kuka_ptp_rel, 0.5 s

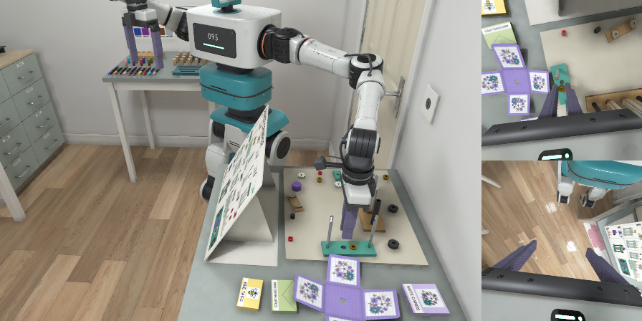R joints 128 34 -93 107 -54 98 -105, 355 -117 1167, 0 0 -100, 0 100 0, 128. L joints 83 82 -95 62 -85 79 -76, 382 668 881, 0 0 -100, -82 -57 0, 19. Torso joints 380. Base. Camera 1054 912 1539, -63 -56 -55, -65 76 -3

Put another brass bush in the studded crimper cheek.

R: PTP_REL {A1 0.02, A2 0.04, A3 0.01, A4 0.05, A5 0.01, A6 0.00, A7 0.02}
L: PTP_REL {A1 -4.44, A2 -1.36, A3 -1.29, A4 -1.48, A5 2.43, A6 -5.20, A7 -0.63}
L: GRIP(10.2)
